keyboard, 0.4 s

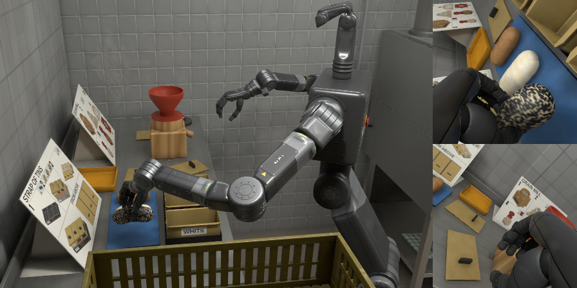R 44 660 1768, -35 93 -4, -93 -36 -12, 30, tips 15 25 124, 21 70 125, 4 69 125, -12 70 121, -27 72 109. L -267 798 1257, -37 93 -6, 17 1 -99, 24, tips 17 -24 125, 21 -64 126, 4 -63 126, -13 -60 122, -28 -59 109. Base. Camera 900, 0 41 91, 100 -1 0

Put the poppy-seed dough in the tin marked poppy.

L> d37 r59 w51 x14 thumb 0 5 1 index 0 -2 0 ring -1 1 1
